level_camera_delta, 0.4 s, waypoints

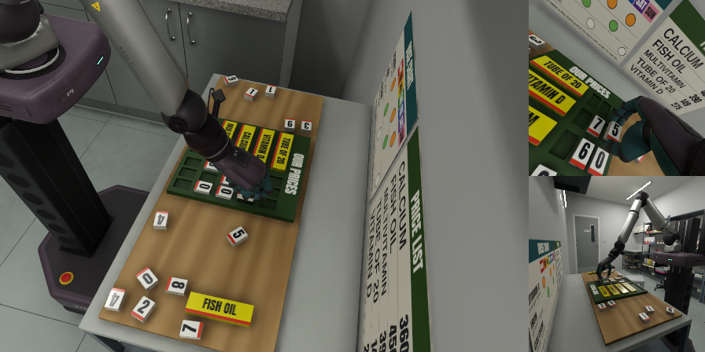R 6 623 438, 0 100 0, 97 0 -23, 31, tips 15 25 124, 24 71 125, 6 71 125, -10 43 56, -22 42 51. Base. Camera 682, 6 79 61, 100 -7 0

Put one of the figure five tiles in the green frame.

R500513502500501500486t502518495i499490498m500491497r500500500l501500500 B500500500
